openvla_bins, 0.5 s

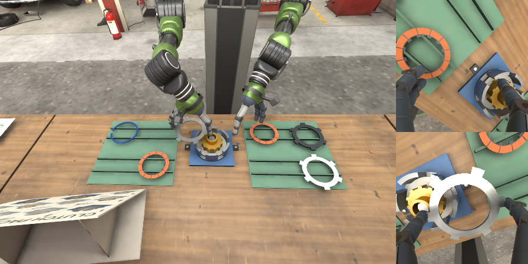R -21 -15 658, 4 62 78, -94 -24 24, 126, tips 0 -66 146, 12 73 145, -12 91 138. L 179 -27 659, -1 83 57, -76 36 -54, 119, tips 0 69 146, 12 -68 147, -12 -68 146. Base. Camera 588, -4 -62 -78

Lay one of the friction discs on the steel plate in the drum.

168 146 129 127 115 111 234 128 128 128 128 128 128 128 128 128 171 121 139 132 76 98 242 128 128 128 128 128 128 128 128 128 128 128 128
